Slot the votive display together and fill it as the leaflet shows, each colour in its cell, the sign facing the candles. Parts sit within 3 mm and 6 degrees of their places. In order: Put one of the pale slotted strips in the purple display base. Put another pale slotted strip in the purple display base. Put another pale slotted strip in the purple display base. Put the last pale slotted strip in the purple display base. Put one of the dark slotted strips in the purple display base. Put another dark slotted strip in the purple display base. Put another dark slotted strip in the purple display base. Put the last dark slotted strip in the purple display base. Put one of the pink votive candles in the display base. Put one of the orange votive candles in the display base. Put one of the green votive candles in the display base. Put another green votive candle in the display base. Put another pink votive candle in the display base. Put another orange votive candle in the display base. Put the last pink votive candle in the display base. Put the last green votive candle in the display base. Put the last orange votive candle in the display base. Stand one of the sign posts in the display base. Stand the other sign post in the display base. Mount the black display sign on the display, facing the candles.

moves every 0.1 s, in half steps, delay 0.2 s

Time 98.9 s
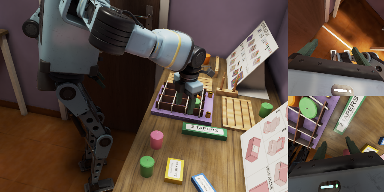C533 R538638432500600500549500413060e474549398 L440705592555584504519492402110e349612583

R438504405
R438502405
R438502405
R441502405e443484502
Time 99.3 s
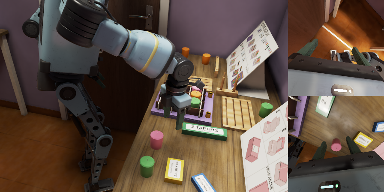C533 R527638414500600500549500413063e462544396 L440705592555584504519492402110e349612583

R443504406499498501500e449492502
R443504409500498500503e456496503
R453510427e470498503
R470520456e489506500
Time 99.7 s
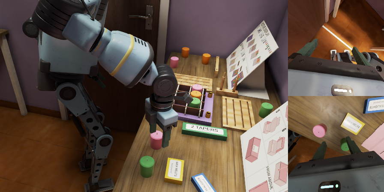C533 R513639391500600500550500414063e447540396 L440705592555584504519492402110e349612583

R485522478499500501500
hold
hold
hold
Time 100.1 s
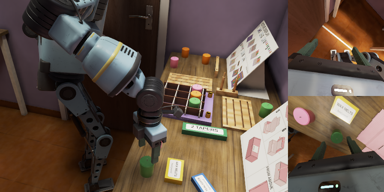C533 R507642382500600500550500414066e446541396 L440705592554584504519492402110e349612583

hold
R500514500
R499528499
R499536499
